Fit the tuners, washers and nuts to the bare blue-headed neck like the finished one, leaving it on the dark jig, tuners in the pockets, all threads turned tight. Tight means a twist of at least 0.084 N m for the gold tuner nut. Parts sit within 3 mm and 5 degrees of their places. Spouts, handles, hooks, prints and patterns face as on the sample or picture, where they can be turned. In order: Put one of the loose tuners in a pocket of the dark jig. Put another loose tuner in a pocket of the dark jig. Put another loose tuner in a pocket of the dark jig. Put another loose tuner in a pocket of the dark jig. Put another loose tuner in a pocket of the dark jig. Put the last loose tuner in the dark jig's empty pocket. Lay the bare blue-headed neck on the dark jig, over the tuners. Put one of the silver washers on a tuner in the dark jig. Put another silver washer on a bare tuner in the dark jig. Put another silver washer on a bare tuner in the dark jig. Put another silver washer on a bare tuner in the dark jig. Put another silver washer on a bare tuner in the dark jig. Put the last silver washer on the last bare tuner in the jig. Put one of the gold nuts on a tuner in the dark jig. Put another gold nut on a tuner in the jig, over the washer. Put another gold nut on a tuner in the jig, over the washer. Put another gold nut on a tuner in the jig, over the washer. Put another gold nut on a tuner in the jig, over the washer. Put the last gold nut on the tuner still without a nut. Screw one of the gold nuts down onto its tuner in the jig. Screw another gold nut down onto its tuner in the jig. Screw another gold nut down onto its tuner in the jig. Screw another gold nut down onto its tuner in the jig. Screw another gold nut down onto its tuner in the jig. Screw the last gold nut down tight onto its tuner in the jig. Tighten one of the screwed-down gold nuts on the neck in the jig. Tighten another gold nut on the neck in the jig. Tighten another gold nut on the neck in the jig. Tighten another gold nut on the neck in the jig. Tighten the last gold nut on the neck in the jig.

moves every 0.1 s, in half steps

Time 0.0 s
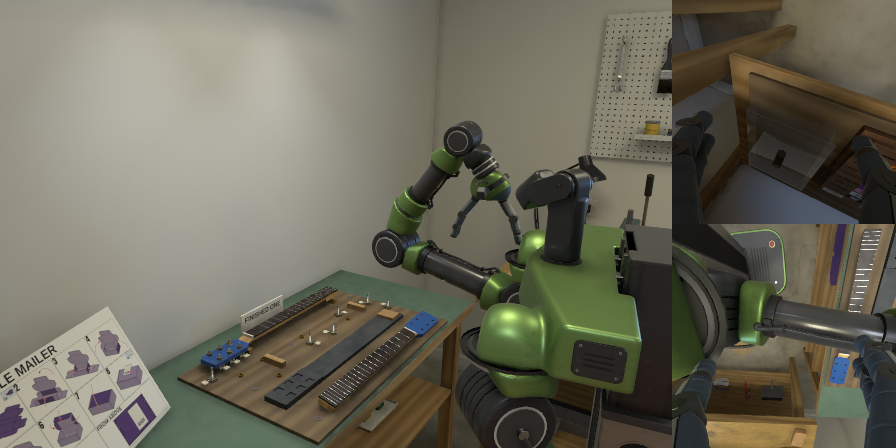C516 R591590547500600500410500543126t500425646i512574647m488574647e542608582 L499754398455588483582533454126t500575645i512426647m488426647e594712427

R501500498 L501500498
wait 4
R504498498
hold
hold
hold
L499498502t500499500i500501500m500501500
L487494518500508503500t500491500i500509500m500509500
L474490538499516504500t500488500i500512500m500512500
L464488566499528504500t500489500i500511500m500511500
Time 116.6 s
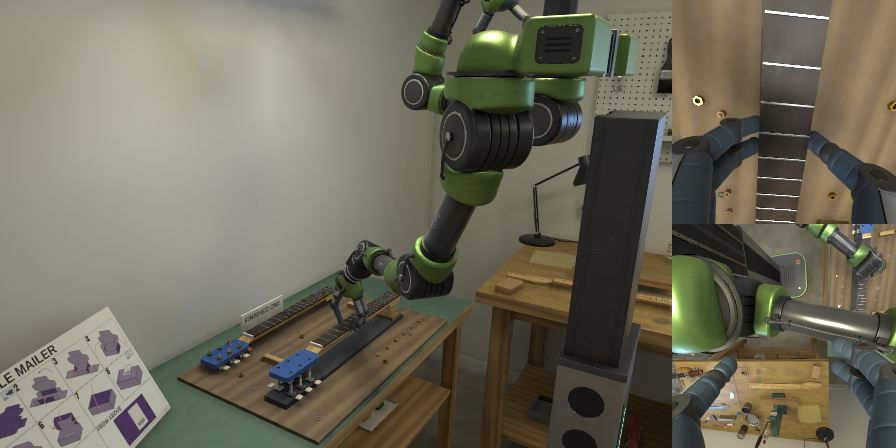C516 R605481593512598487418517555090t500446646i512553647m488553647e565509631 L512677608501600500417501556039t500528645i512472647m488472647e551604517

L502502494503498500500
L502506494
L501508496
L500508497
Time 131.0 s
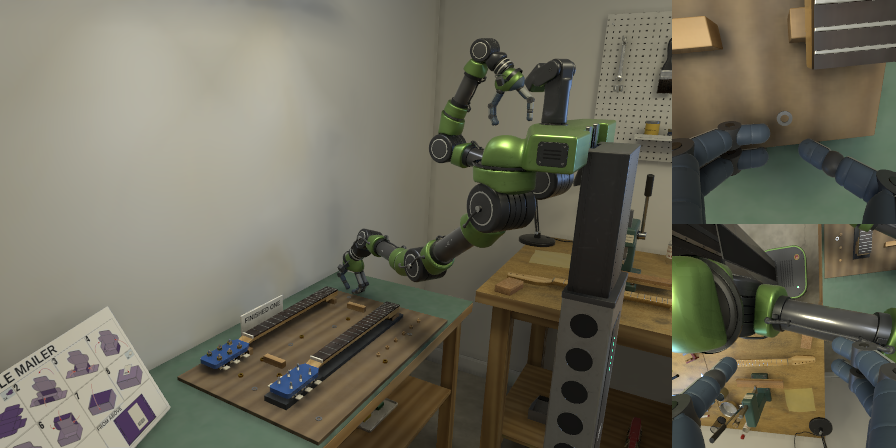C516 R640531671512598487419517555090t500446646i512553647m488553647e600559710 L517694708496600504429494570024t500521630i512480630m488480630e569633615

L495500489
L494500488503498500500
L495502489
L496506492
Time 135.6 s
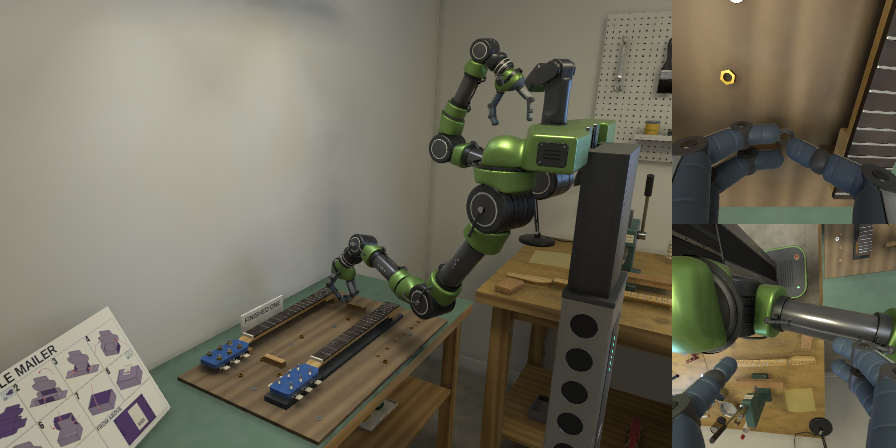C516 R640531671512598487419517555090t500446646i512553647m488553647e600559710 L506689673495600504416494554002t500510629i512488632m488493630e571653591

L451484316497460500500
L450484315497460500500
L450484315500460500500t500497499i500506497
L450486315500458500500
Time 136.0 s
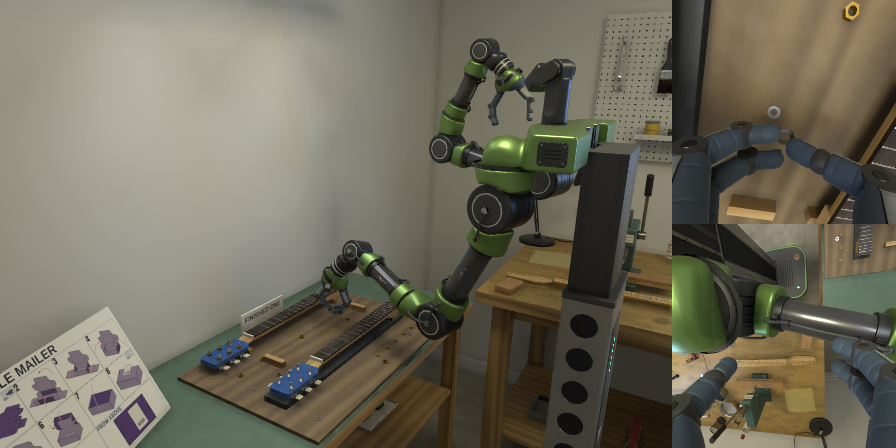C516 R640531671512598487419517555090t500446646i512553647m488553647e600559710 L498687645494600503406494535002t500510629i512488631m488493630e574659577

L450486315498458499500
L451486316497458500500
L451484316497460500500
L451484316497460500500
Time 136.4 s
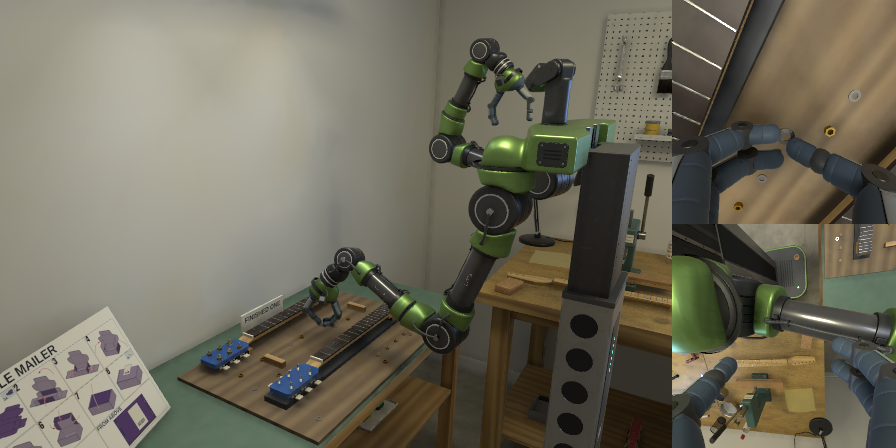C516 R640531671512598487419517555090t500446646i512553647m488553647e600559710 L490685616494600501401494513003t500511630i512489631m488493630e576663566

L451484316497462500500
L451484316498464499500
L452486319500466500500
L453488324499470502500
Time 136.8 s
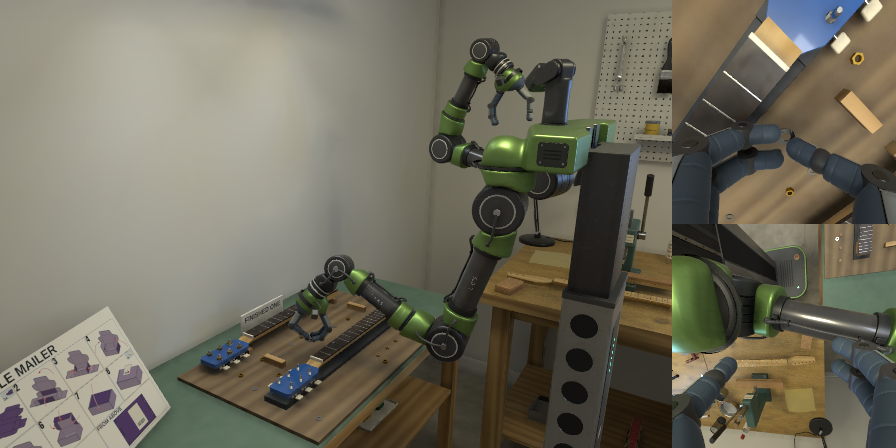C516 R640531671512598487419517555090t500446646i512553647m488553647e600559710 L482682587494600500400495493003t500511630i512489631m488493630e576664559

L459500349499476502500
L470510382497482500500
L483512425
hold
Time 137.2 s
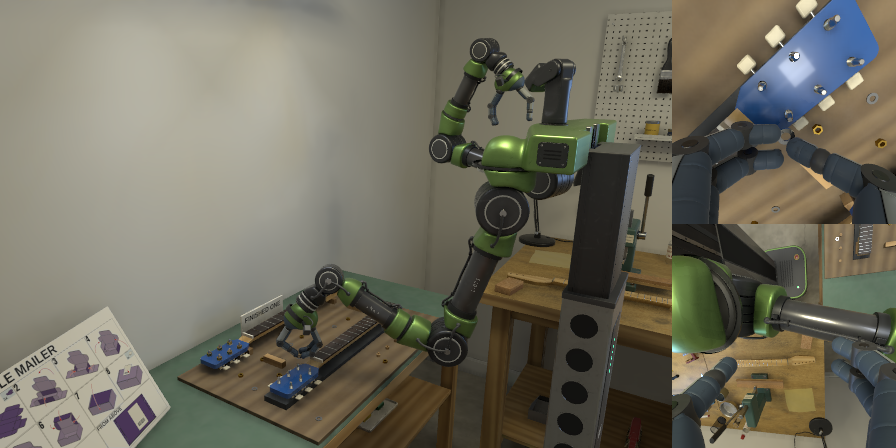C516 R640531671512598487419517555090t500446646i512553647m488553647e600559710 L477683567494600499402494482003t500511630i512489631m488493630e575664554

hold
hold
hold
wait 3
L500500500
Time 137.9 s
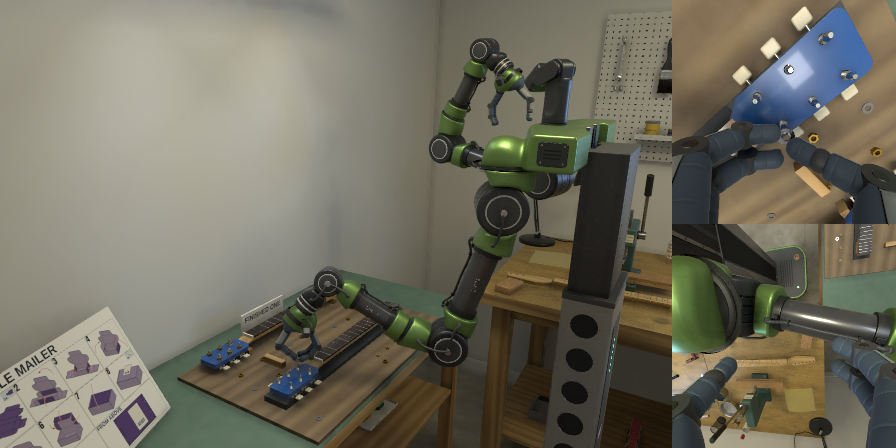C516 R640531671512598487419517555090t500446646i512553647m488553647e600559710 L476683565494600499402494481003t500511630i512489631m488493630e575664554

hold
hold
L502498501
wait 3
L503502500502498501500
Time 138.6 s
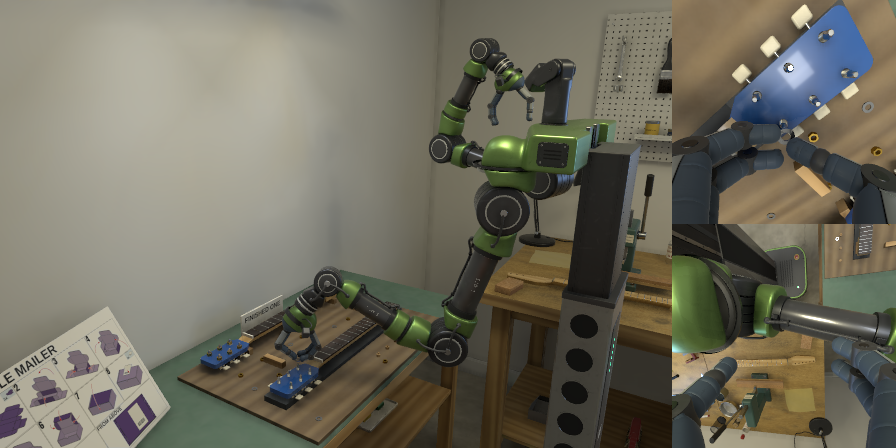C516 R640531671512598487419517555090t500446646i512553647m488553647e600559710 L476684565494600499402494481003t500511630i512489631m488493630e574664554

L503506500
L503510500
L503514500
L503514500
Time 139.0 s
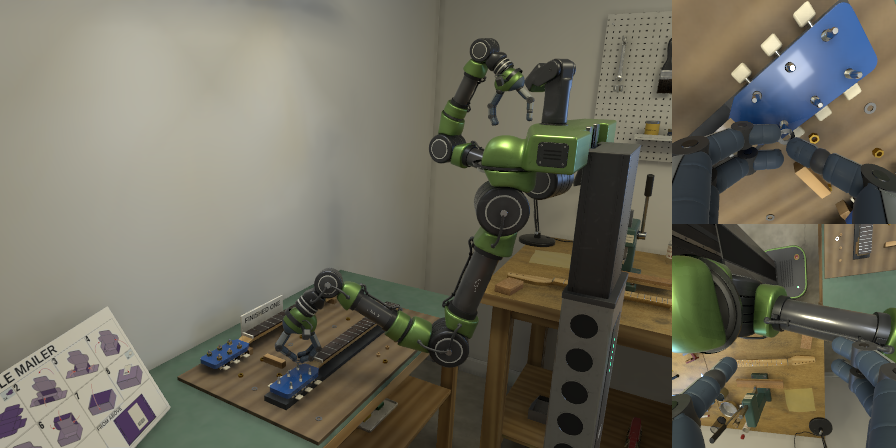C516 R640531671512598487419517555090t500446646i512553647m488553647e600559710 L476685565494600499402494480003t500511630i512489631m488493630e575664554

L503514500
L503514500
L503516500
L501516498
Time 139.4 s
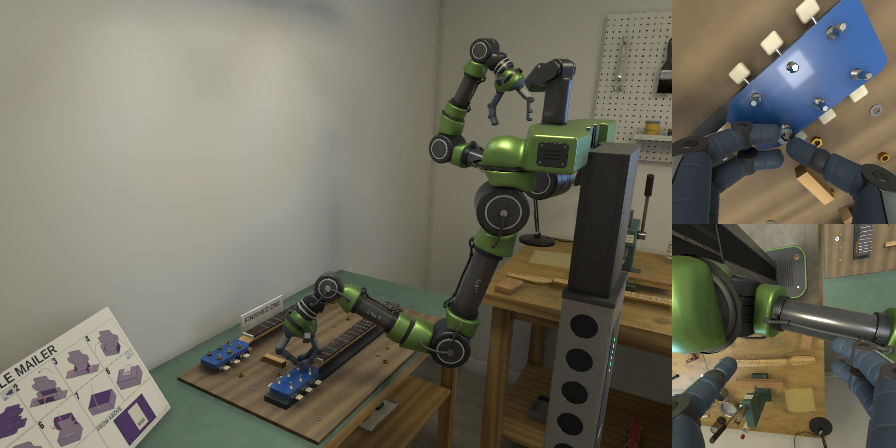C516 R640531671512598487419517555090t500446646i512553647m488553647e600559710 L477687565494600499402494480003t500511630i512489631m488493630e576664554

L501514498
L501514498
L501512498
hold
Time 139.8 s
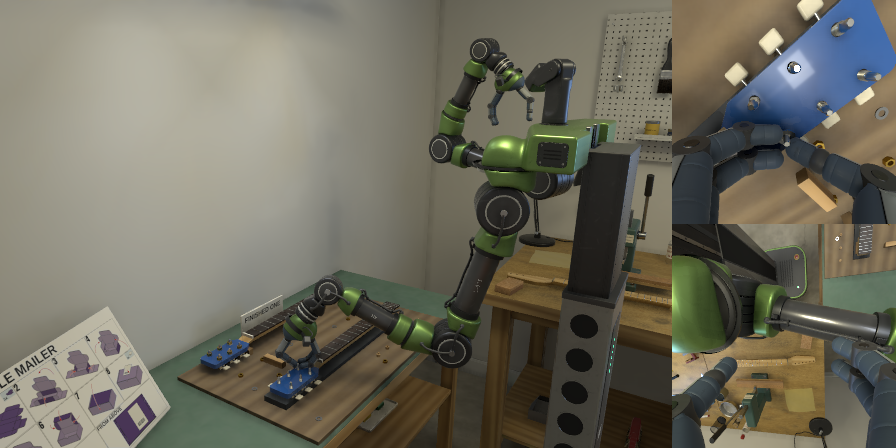C516 R640531671512598487419517555090t500446646i512553647m488553647e600559710 L477690565494600499402494480001t500510630i512490630m488493630e577664554

hold
hold
Li500503499
Lt500499500i500501500
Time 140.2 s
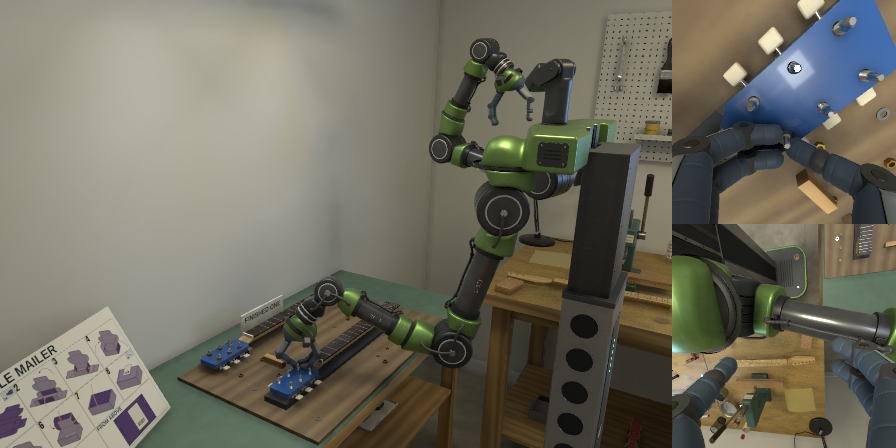C516 R640531671512598487419517555090t500446646i512553647m488553647e600559710 L477690565494600499402494480001t500510630i512490631m488493630e577664553

Lt500501500i500499500m500499500
Lt500503500i500498500m500497500
L503500500t500504500i500496500m500496500
Lt500504500i500496500m500495500
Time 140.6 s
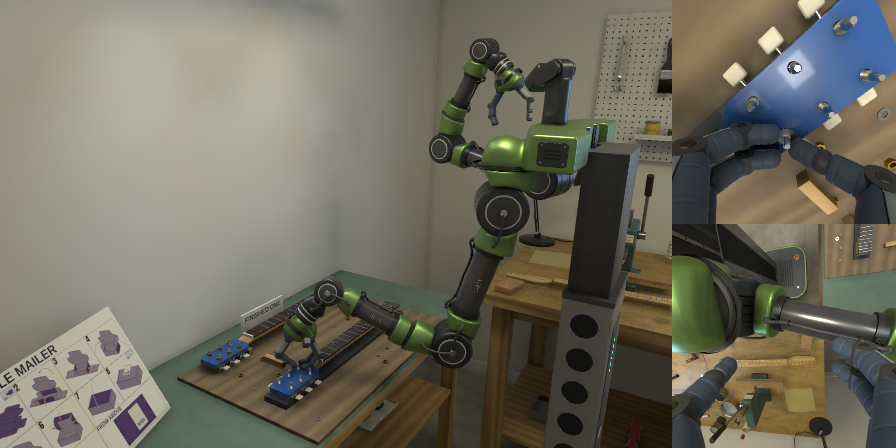C516 R640531671512598487419517555090t500446646i512553647m488553647e600559710 L477690565494600499402494480007t500513630i512487631m488490630e577664553

Lt500504500i500498500
Lt500503500i500499500m500498500
L501496498
L501488498
L501476498m500499500
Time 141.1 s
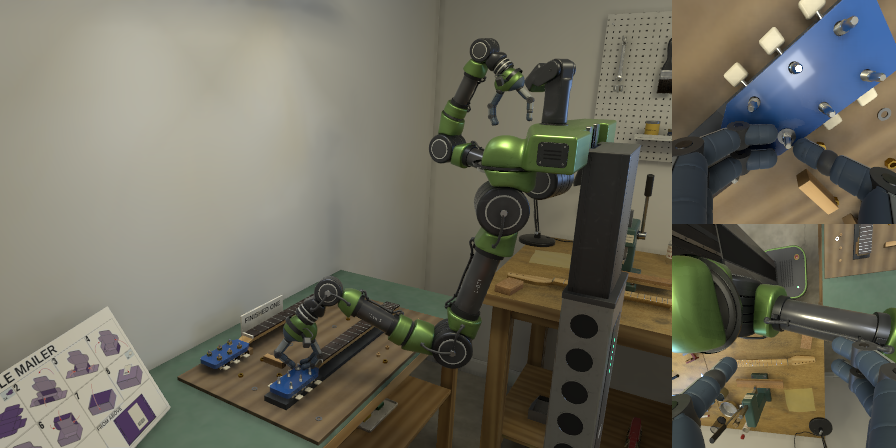C516 R640531671512598487419517555090t500446646i512553647m488553647e600559710 L477690565494600499402494480012t500516630i512486631m488488630e577664553

L501466498t500499500
L499464504t500503500i500495500m500494501
L496476529t500505500i500494500m500493501
L490492562500502500500
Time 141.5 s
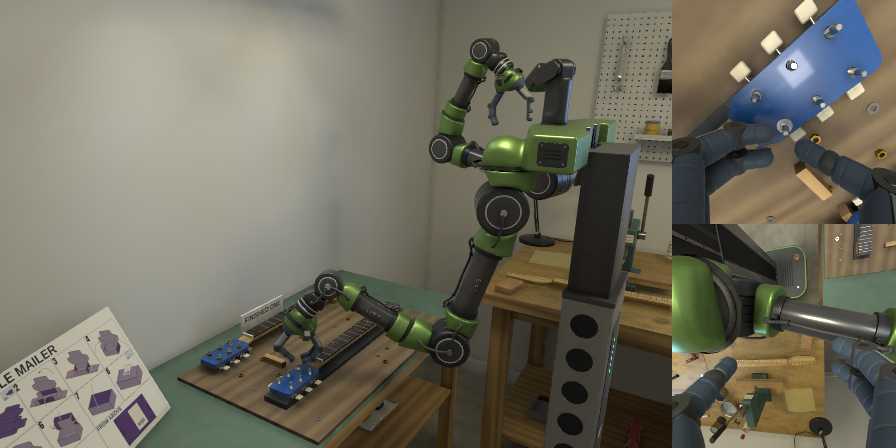C516 R640531671512598487419517555090t500446646i512553647m488553647e600559710 L476685566494600499402494480019t500519630i512483631m488483630e575664554

L484506603500504500500
L478512635500506500500
L474516657500508500500
L473518666502510501500
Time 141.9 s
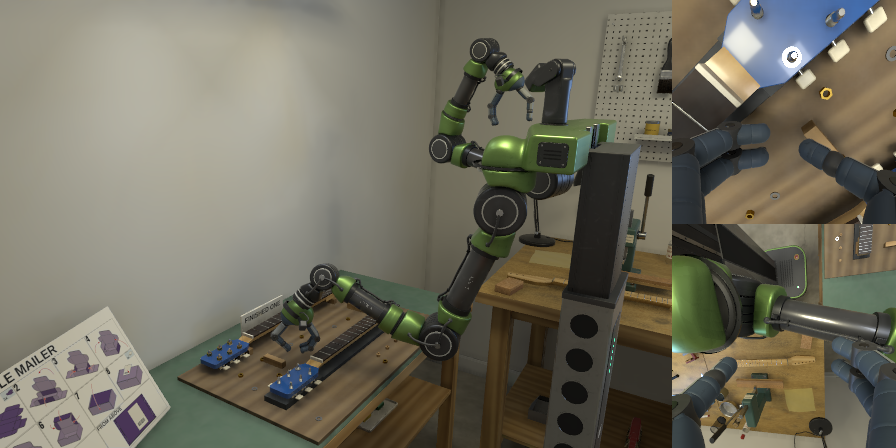C516 R640531671512598487419517555090t500446646i512553647m488553647e600559710 L473687585494600499402494483024t500521630i512480631m488480631e570662560

L472522668502510501500
L473528659502510501500
L480540629
L487548589
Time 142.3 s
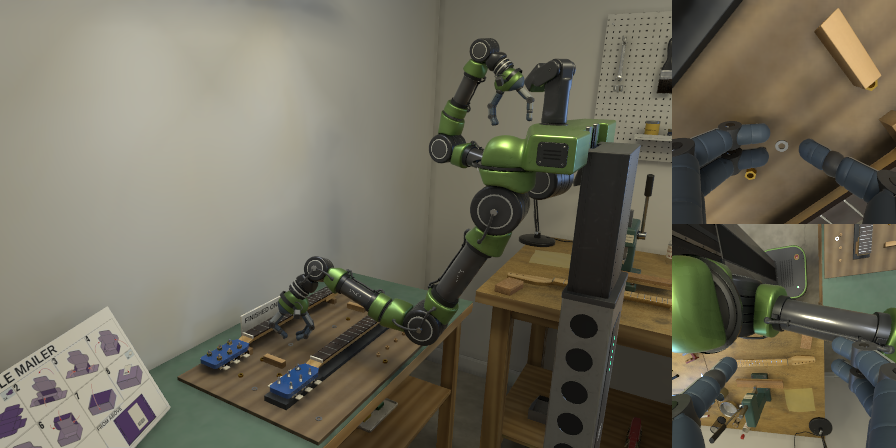C516 R640531671512598487419517555090t500446646i512553647m488553647e600559710 L468691610494600499401494488024t500521630i512480631m488480631e562657570

L495538548502502501500
L499522522502502501500
hold
hold
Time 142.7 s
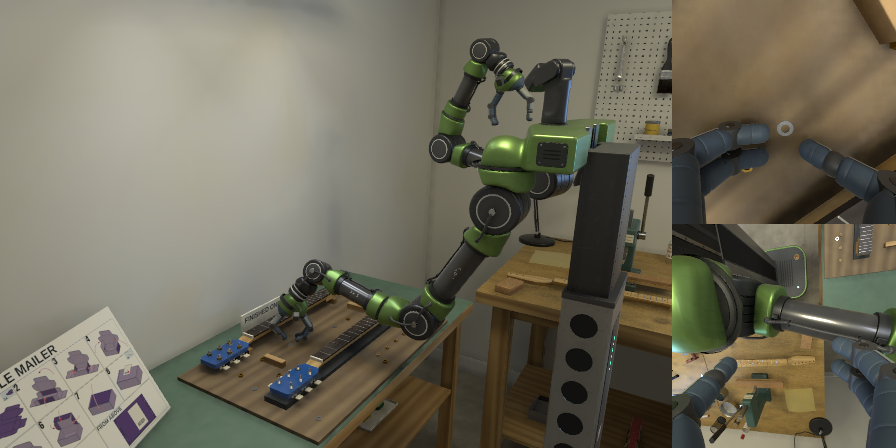C516 R640531671512598487419517555090t500446646i512553647m488553647e600559710 L467696616494600500401494489024t500521630i512480631m488480631e561656573

hold
hold
hold
L500502497
L499504494
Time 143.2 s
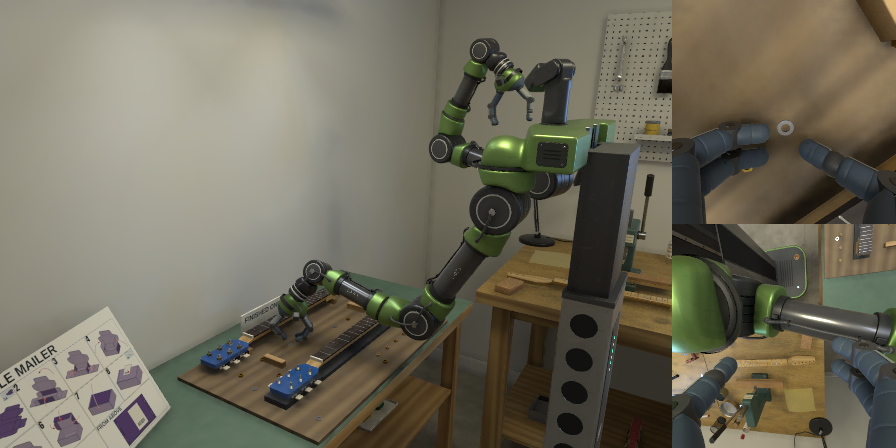C516 R640531671512598487419517555090t500446646i512553647m488553647e600559710 L467697616494600500401494489024t500521630i512480631m488480631e561656573

L499508494
L501510496
L500512497
L501512498
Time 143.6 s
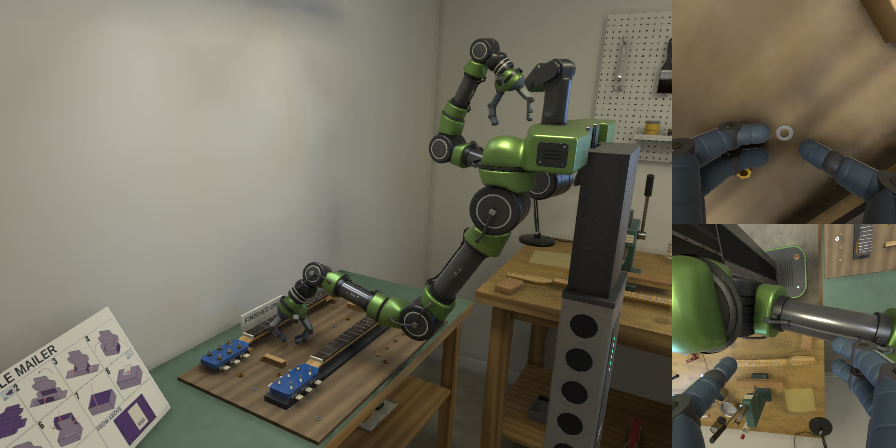C516 R640531671512598487419517555090t500446646i512553647m488553647e600559710 L467698616494600500401494489024t500521630i512480631m488480631e561656573

L501514498
L501512498
L501510498
L501498498
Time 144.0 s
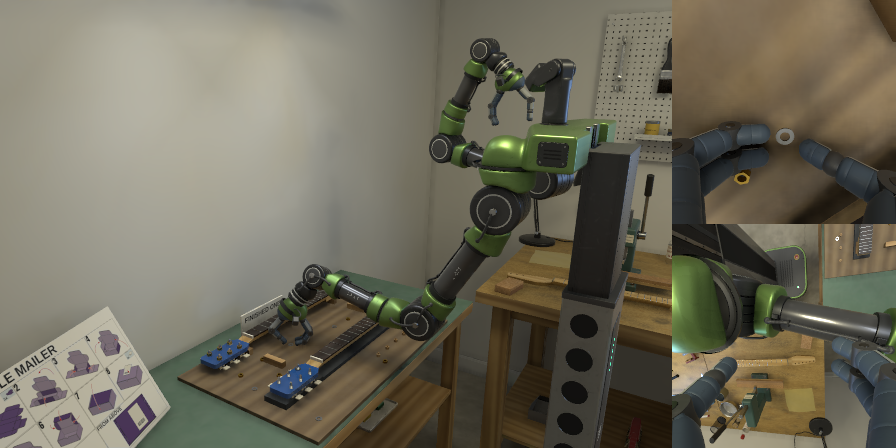C516 R640531671512598487419517555090t500446646i512553647m488553647e600559710 L467700616494600500401494489024t500521630i512480630m488480630e561656573

hold
hold
hold
hold
hold
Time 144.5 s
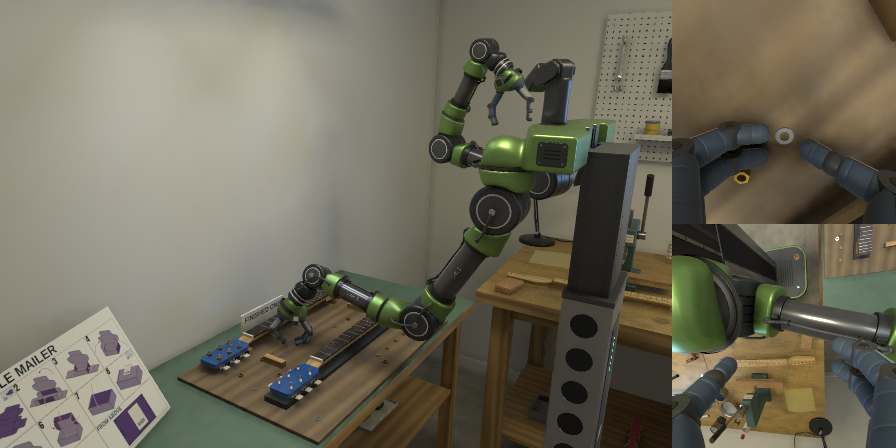C516 R640531671512598487419517555090t500446646i512553647m488553647e600559710 L467700616494600500401494489024t500521630i512480630m488480630e561656573

Lt500496500i500503501m500503501
Lt500495500i500505500m500505500
Lt500495500i500505500m500505500
Lt500495500i500505500m500505500
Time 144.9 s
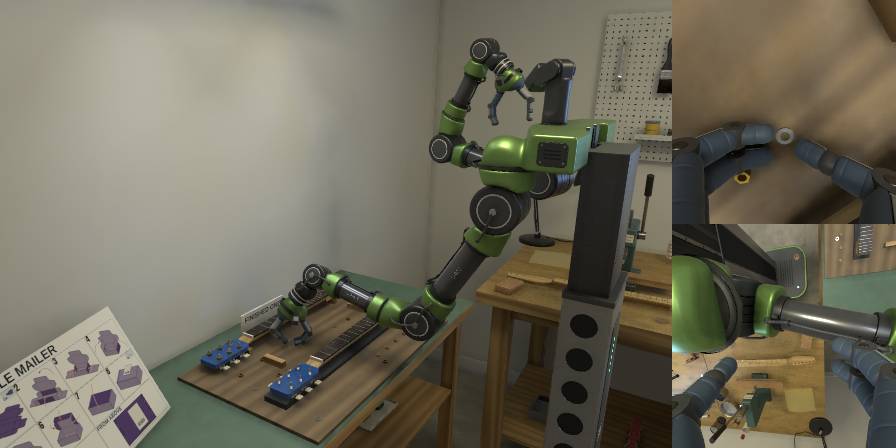C516 R640531671512598487419517555090t500446646i512553647m488553647e600559710 L467700616494600500401494489016t500517630i512484631m488484631e561656573

Lt500495500i500505500m500505500
Lt500495500i500505500m500505500
Lt500495500i500505500m500505500
Lt500495500i500505500m500505500
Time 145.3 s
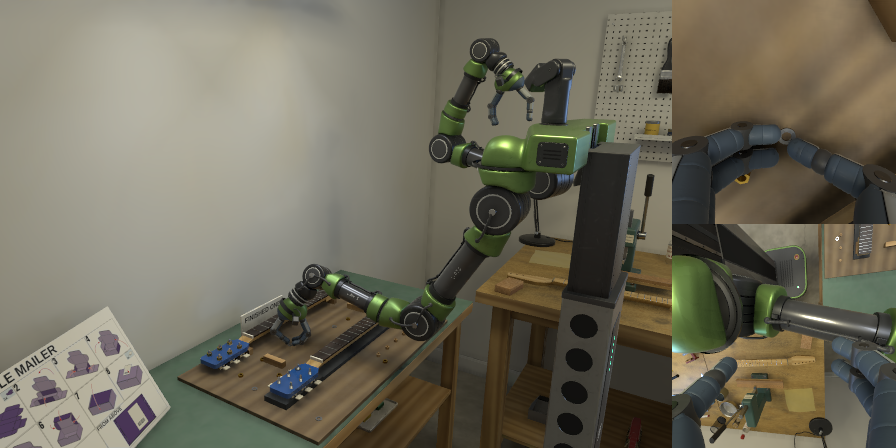C516 R640531671512598487419517555090t500446646i512553647m488553647e600559710 L467700616494600500401494489005t500511630i512489631m488490631e561656573

Lt500499500i500501500m500505500
Lt500498499i500502499m500500499
Lt500496497i500503498m500501499
Lt500495497i500504498m500501499
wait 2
L501492498
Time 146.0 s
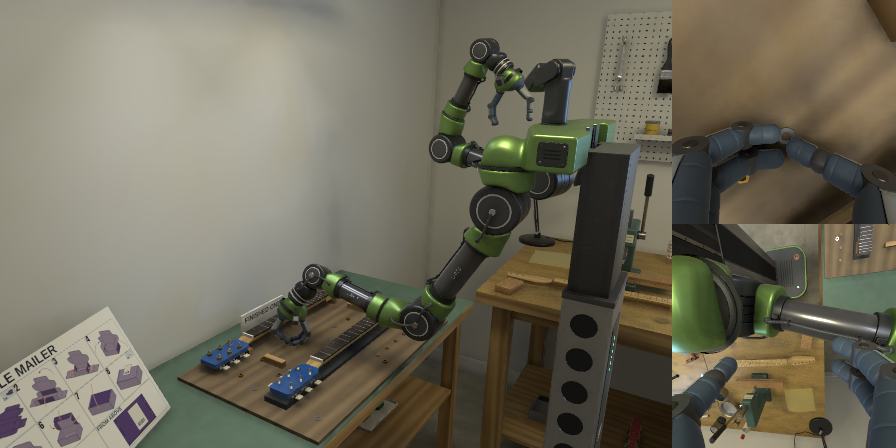C516 R640531671512598487419517555090t500446646i512553647m488553647e600559710 L467699616494600500401494489002t500511630i512489631m488494630e561656573

L501486498
L501476498
L503470492
L512468467
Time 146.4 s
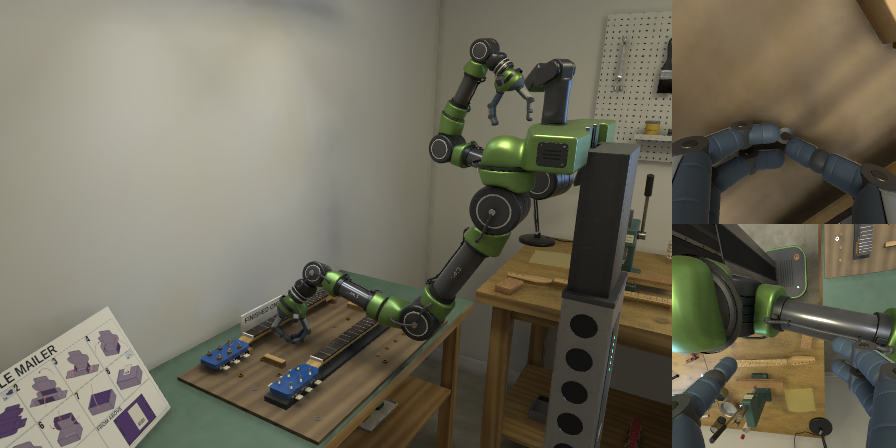C516 R640531671512598487419517555090t500446646i512553647m488553647e600559710 L467697616494600500401494489002t500510630i512488632m488494630e561656573

L522468432498498499500
L536464387498496499500
L546460355498494499500i500506497
L552456335500492500500
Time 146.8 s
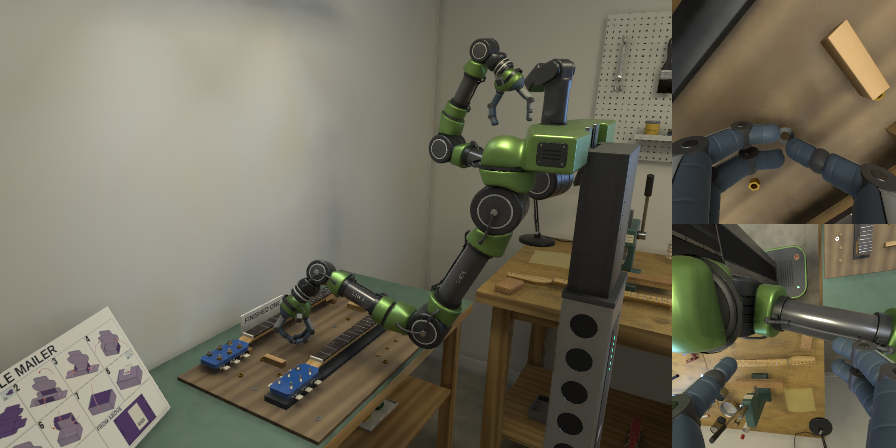C516 R640531671512598487419517555090t500446646i512553647m488553647e600559710 L471691602494600499401494488002t500510630i512488632m488494630e567660566

L556456325500492500500
L554456324498492499500
L555460330498492499500
L548474354
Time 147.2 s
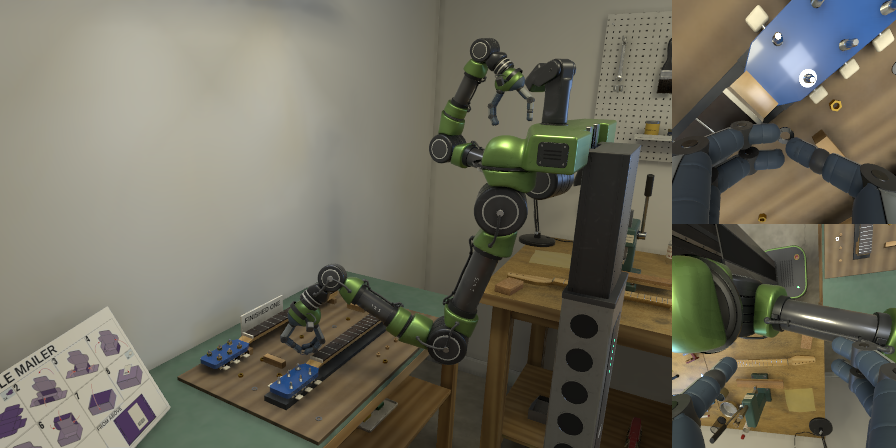C516 R640531671512598487419517555090t500446646i512553647m488553647e600559710 L480685575494600499402494483002t500510630i512488632m488494630e577664556

L538490384498496499500
L526500427
hold
hold
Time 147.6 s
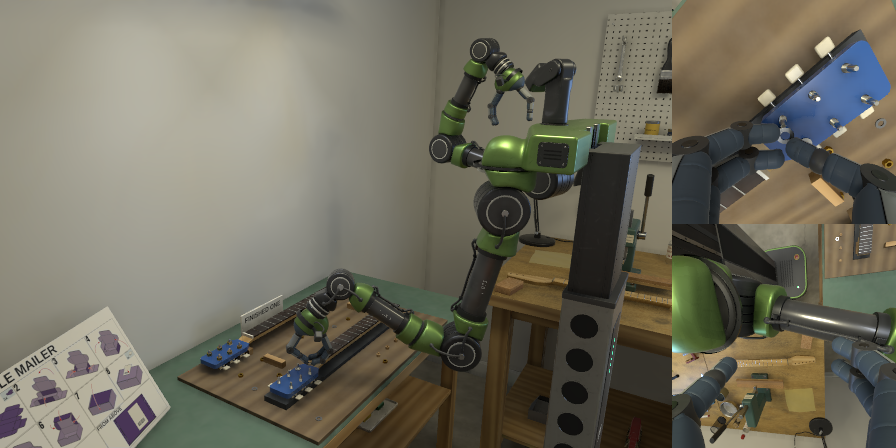C516 R640531671512598487419517555090t500446646i512553647m488553647e600559710 L484684560494600499402494482002t500510630i512488632m488494630e582666552

hold
L501498498
hold
hold
L501500498502498501500
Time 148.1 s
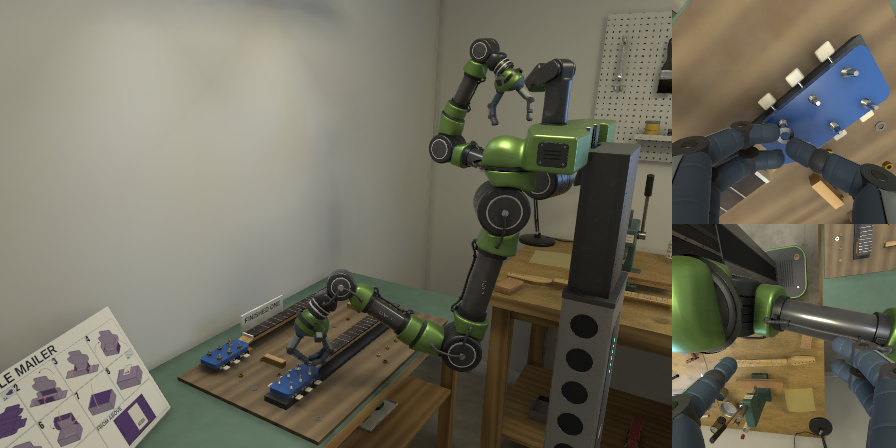C516 R640531671512598487419517555090t500446646i512553647m488553647e600559710 L485684560494600498402494482002t500510630i512488632m488494630e582666552

L501502498
L501506498
L503510500
L503512500t500497499i500506496
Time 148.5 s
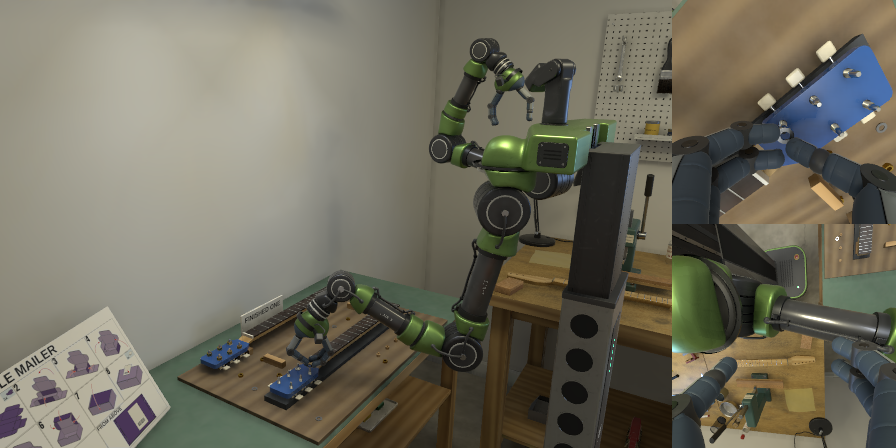C516 R640531671512598487419517555090t500446646i512553647m488553647e600559710 L485685560494600499402494481002t500510630i512488632m488494630e583666552

L503512500
L501512498
L501512498
L501512498
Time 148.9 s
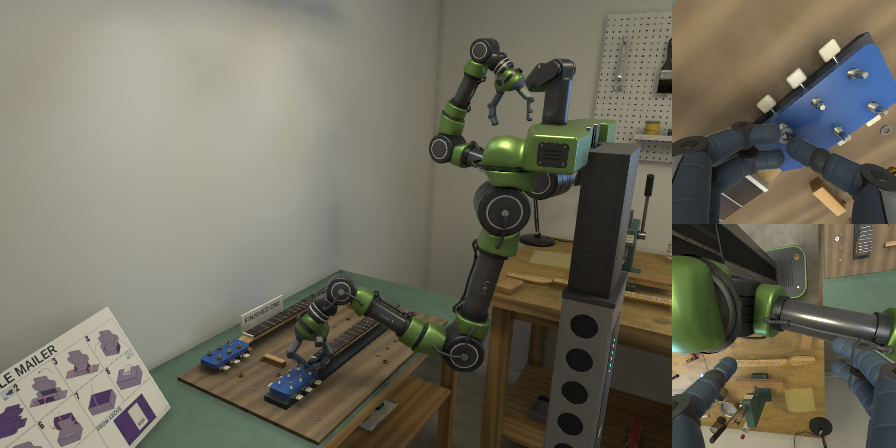C516 R640531671512598487419517555090t500446646i512553647m488553647e600559710 L485687560494600499402494481002t500511631i512489631m488494630e584666552

L501512498
L501512498
L501512498
L501512498
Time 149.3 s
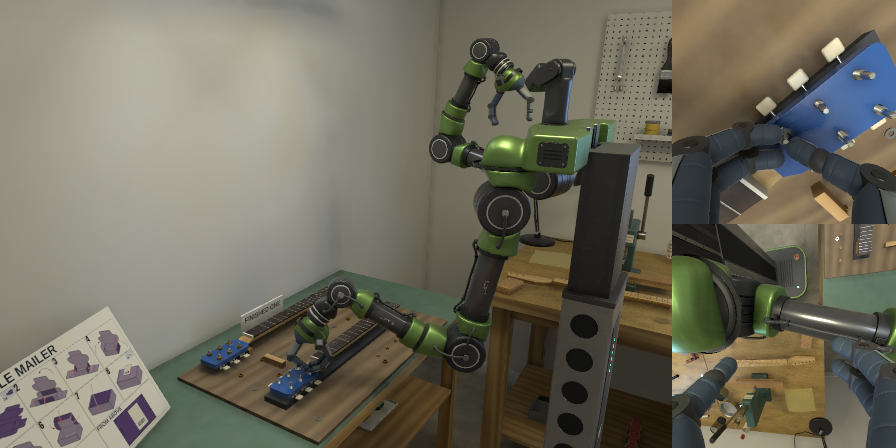C516 R640531671512598487419517555090t500446646i512553647m488553647e600559710 L485689560494600499402494481001t500511631i512490630m488494630e584666551

L501496498t500495497
hold
Li500503500
hold
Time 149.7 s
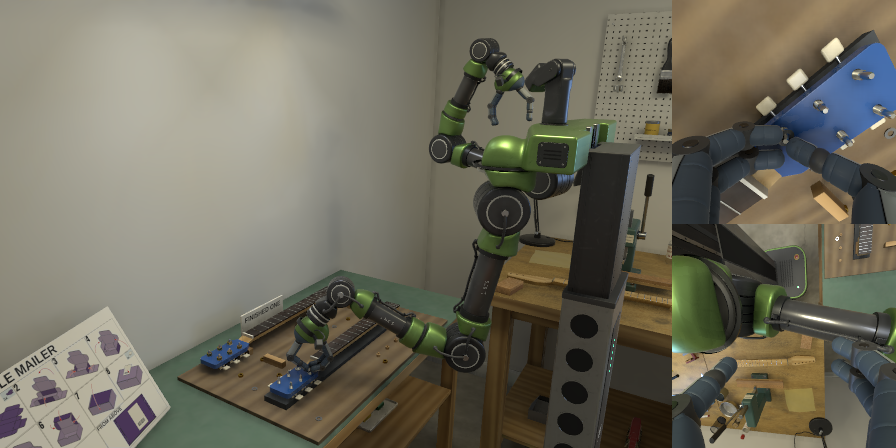C516 R640531671512598487419517555090t500446646i512553647m488553647e600559710 L484688560494600499402494481001t500510631i512490630m488494630e584666551

L503498500
hold
Lt500497498i500502499
Lt500499500i500501500
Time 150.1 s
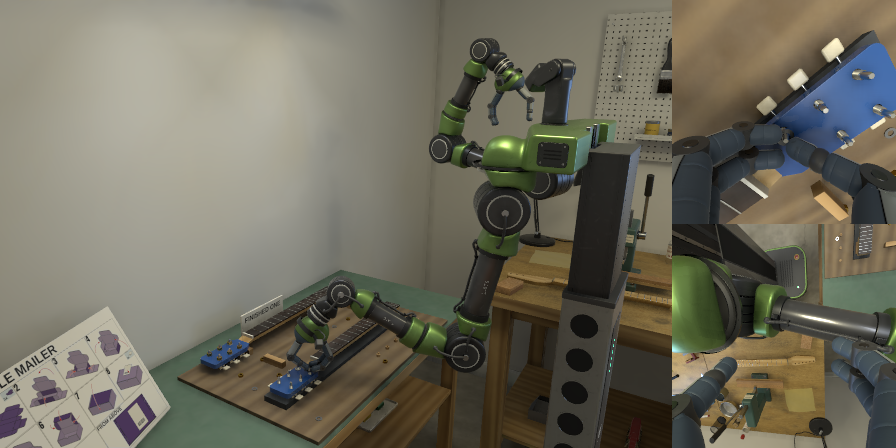C516 R640531671512598487419517555090t500446646i512553647m488553647e600559710 L485688560494600499402494481001t500510631i512490630m488494630e584666551

Lt500501500i500499500m500499500
Lt500503500i500497500m500497500
Lt500504500i500496500m500495500
Lt500505500i500495500m500493500
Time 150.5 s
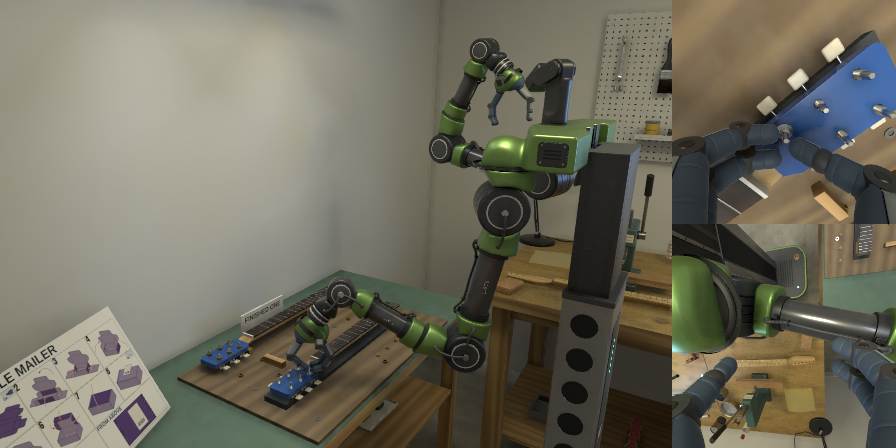C516 R640531671512598487419517555090t500446646i512553647m488553647e600559710 L485688560494600499402494481008t500514631i512487630m488490630e584666551

Lt500503499i500498500
Lm500496501
L501494498
L501486498
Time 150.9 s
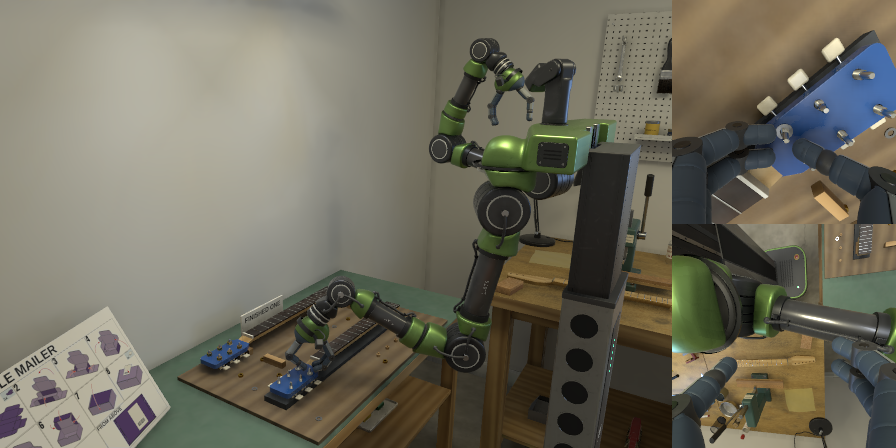C516 R640531671512598487419517555090t500446646i512553647m488553647e600559710 L485688560494600499402494481013t500516630i512485630m488486630e584666551

L501476498
L501468498
L504470488500492500500t500505500i500495500m500494500
L509486457500478500500
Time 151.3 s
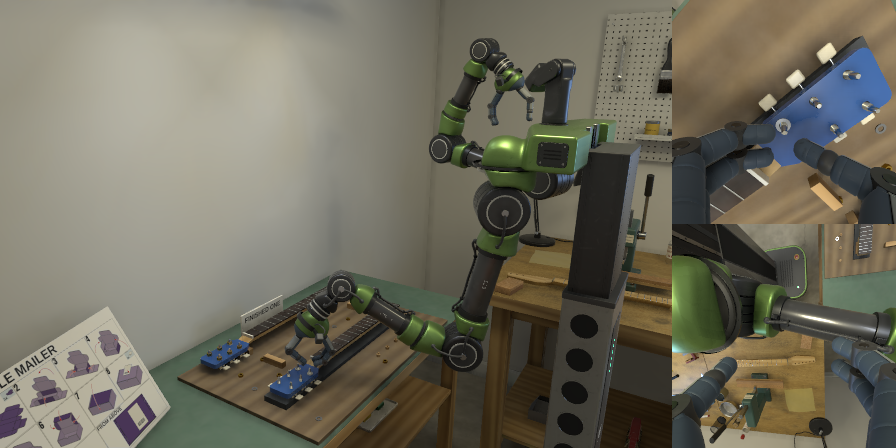C516 R640531671512598487419517555090t500446646i512553647m488553647e600559710 L485684559494600499402494480015t500517630i512484630m488484631e583666552

L515504422500456500500
L521518387500430500500
L524528366500410500500
L526536356500398500500
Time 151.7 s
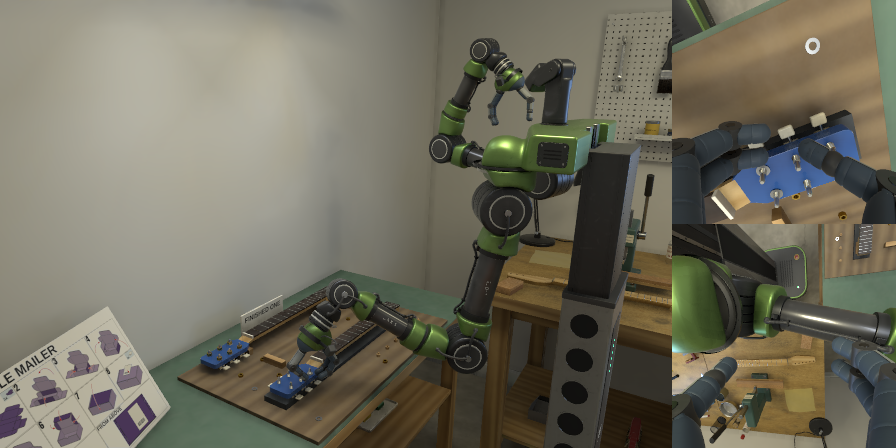C516 R640531671512598487419517555090t500446646i512553647m488553647e600559710 L488687542495600498416494445023t500521630i512480631m488480631e584666550

L526544363498400499500
L522554389497416500500
L515554422497438500500
L510540455497464500500
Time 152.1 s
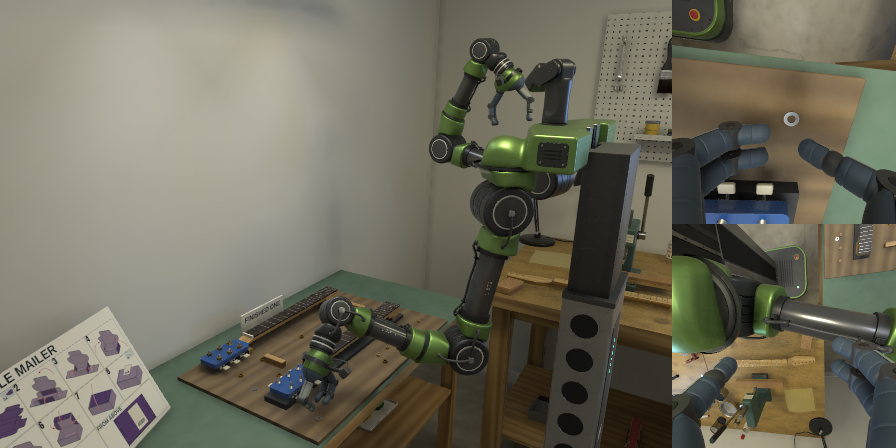C516 R640531671512598487419517555090t500446646i512553647m488553647e600559710 L491695525496600495448494415023t500521630i512480631m488480631e584666548

hold
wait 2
L501500498
hold
hold
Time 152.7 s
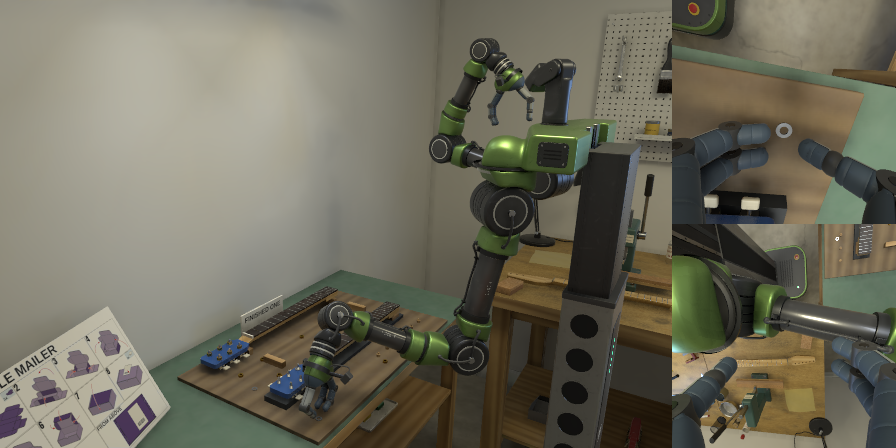C516 R640531671512598487419517555090t500446646i512553647m488553647e600559710 L491696524497600494452494413023t500521630i512480631m488480631e584666548

L500504500
L500508500501500498500
L502510501
L502510501
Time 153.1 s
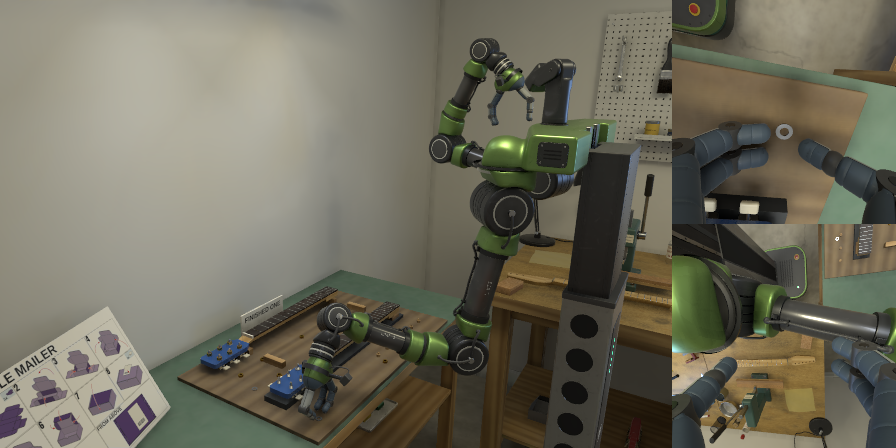C516 R640531671512598487419517555090t500446646i512553647m488553647e600559710 L491698524497600495452494413023t500521630i512480631m488480631e584666548

L503510500
L501512498
L501512498
L501510498
